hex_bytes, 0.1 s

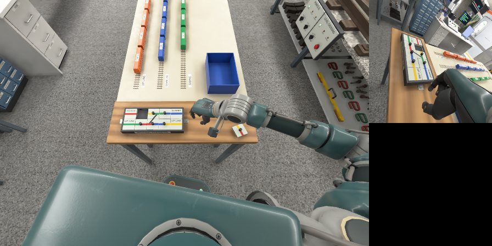R 57 583 277, -7 100 1, -79 -6 61, 16, tips 15 25 124, 15 69 126, 6 44 74, -10 40 66, -21 39 59. Base. Head 11 66. Camera 676, 0 91 41, 100 0 0

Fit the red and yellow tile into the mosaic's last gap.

77172B7EF814866756D66800800800800800800800800800800800800800800800800800800800800
